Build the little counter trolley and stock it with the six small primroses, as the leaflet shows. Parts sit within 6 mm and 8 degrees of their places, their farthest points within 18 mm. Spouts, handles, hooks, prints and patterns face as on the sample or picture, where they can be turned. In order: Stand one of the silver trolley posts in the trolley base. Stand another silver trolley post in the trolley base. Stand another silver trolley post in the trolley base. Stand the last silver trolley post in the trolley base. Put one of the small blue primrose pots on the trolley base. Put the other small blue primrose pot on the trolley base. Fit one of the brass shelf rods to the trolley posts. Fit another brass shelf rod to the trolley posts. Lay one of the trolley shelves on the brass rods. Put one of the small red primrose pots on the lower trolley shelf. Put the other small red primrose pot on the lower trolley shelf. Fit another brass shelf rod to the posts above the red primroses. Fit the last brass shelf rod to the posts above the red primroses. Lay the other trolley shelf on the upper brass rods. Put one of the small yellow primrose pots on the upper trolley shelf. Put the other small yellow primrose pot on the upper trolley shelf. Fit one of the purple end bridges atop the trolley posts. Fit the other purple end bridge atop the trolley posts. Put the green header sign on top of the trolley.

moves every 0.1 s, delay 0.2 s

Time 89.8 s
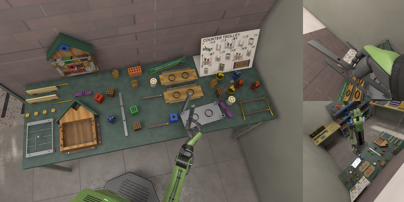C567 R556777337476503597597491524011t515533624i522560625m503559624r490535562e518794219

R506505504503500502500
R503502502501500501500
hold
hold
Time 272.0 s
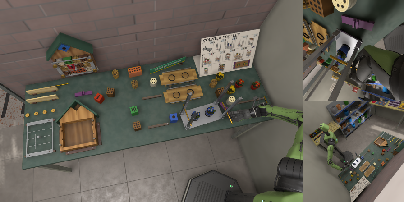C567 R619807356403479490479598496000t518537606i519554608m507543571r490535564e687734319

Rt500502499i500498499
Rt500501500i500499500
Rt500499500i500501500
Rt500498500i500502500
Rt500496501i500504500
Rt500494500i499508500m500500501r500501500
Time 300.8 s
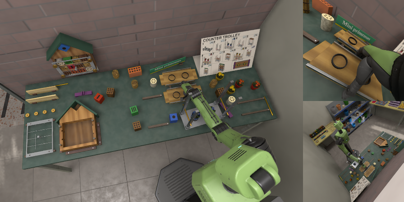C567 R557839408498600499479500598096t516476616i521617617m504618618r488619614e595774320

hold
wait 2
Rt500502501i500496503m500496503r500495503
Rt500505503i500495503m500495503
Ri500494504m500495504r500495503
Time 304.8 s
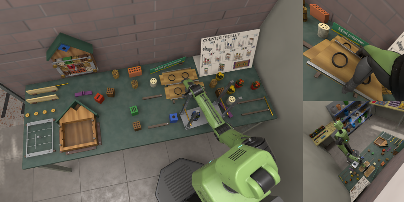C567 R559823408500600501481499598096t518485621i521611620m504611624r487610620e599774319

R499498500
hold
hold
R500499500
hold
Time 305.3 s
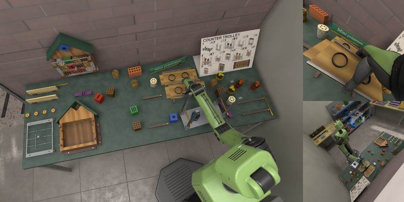C567 R559822408501600501481500598096t518485621i521611620m504611624r487610620e599774319

hold
R501495503499500499500
R501490508499500498500
R501480515498500496500
R502471520497499494500
R500460523497499494500
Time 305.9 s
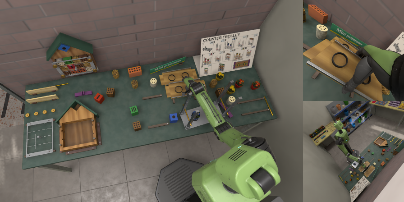C567 R560819410503600499481501598096t518485621i521611620m504610624r487610620e598772323

R498453522497499495500
R496449520498498496500
R495448517499497497500
R494447513500497497500
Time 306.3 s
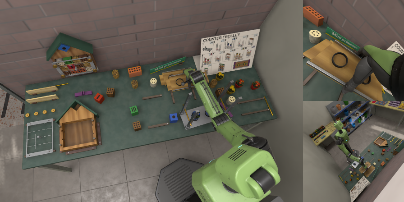C567 R560802420511599495480507598096t518485621i521611620m504610624r487610620e593763335

R494446510500497498500
R493446507501497499500
R492446505502497500500
R491446502502497500500
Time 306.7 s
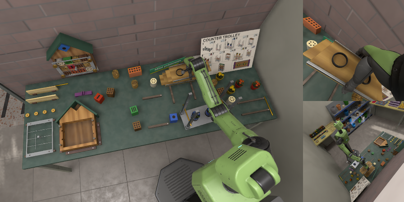C567 R558779425514599495475509597096t518485621i521611620m504610624r487610620e588753344

R491446500503497501500
R492447497504496501500
R493450495504496501500
R494457495503497501500
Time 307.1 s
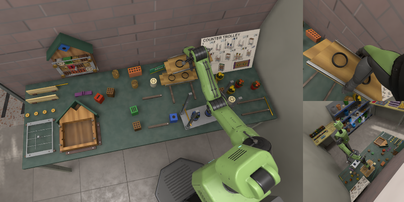C567 R554756426514599500471504596096t518485621i521611620m504610624r487610620e584745350

R495466495503498501500
R497477496502498501500
R498486497
R499493499
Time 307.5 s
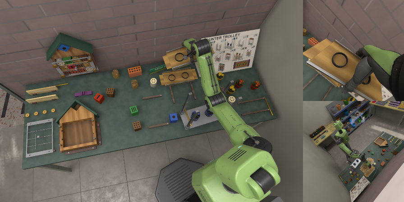C567 R552739425512599506466499594096t518485621i521611620m504610624r487610620e581740352

hold
hold
hold
B500500498
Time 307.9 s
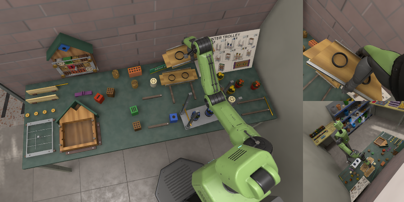C567 R551737424512599506466499594096t518485621i521611620m504610624r487610620e581739353

B500500496
hold
R500499499 B495500496
B483500491
B469500484
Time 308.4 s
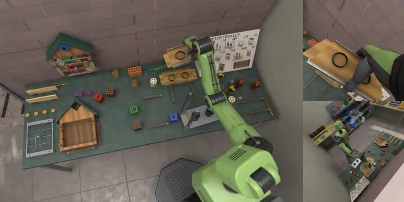C567 R553737424512599505467499594096t518485621i521611620m504610624r487610620e582739352

B457501477
B447501472
R503497497501500500500 B441502470
B438502469
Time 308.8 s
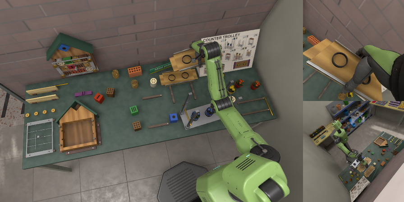C567 R565738415512599505470499596096t518485621i521611620m504610624r487610620e591739342

B439502470
B443501473
B450501476
B460501479
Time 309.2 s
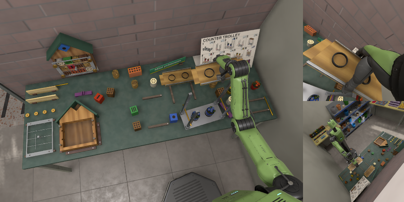C567 R597737388513599504480498598096t518485621i521611620m504610624r487610620e616739311

B473501486
R498501503 B487500494
R497502504
hold
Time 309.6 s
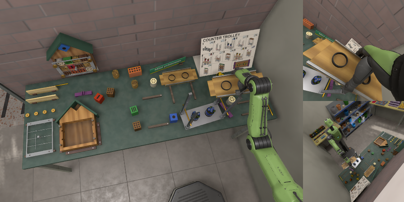C567 R612736373513599504486498599096t518485621i521611620m504610624r487610620e626739297

hold
hold
hold
hold
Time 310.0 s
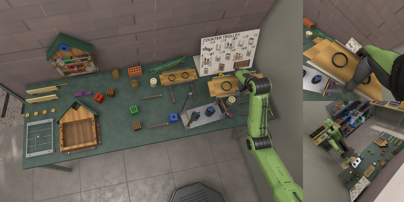C567 R611737374513599503486499599096t518485621i521611620m504610624r487610620e625739298

hold
R495498500500499500500
R490495499501497501500
R480492496501495502500
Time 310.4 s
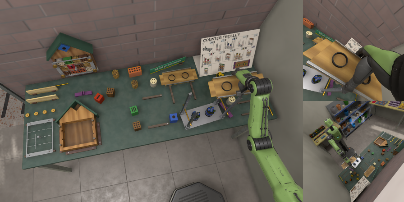C567 R611737374513599503485499599096t518485621i521611620m504610624r487610620e625739298

R470491492501493502500
R462496487499492503500
R459504483497492503500
R466511482496493502500
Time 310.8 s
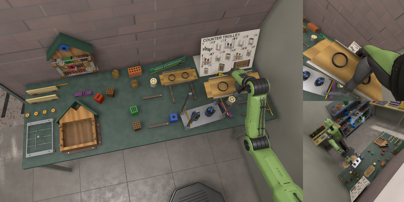C567 R601734372510599506477497597096t518485621i521611620m504610624r487610620e618738297

R475513484496494501500
R485511488496497501500
R491507493497498501500
R496503496
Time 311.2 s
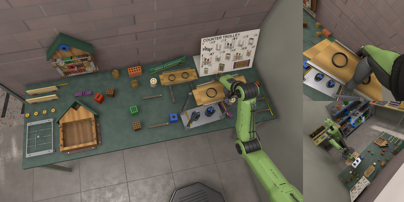C567 R588739365507600501468502595096t518485621i521611620m504610624r487610620e611741294

hold
hold
R500499500
hold
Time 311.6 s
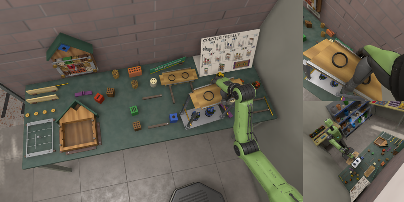C567 R586740363507600499467503594096t518485621i521611620m504610624r487610620e611742293

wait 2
R500503500
R499508500
R499512501
R500512501
R500510500
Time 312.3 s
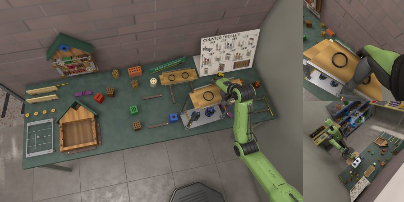C567 R586743364506600499467503594096t518485621i521611620m504610624r487610620e611743292

R500508500
R500506500
R499505500
R499504500
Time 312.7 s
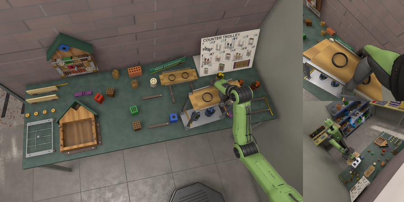C567 R586747364506600499467503594096t518485621i521611620m504610624r487610620e611745291

R498505500
R498505500
R498505499
R499504499
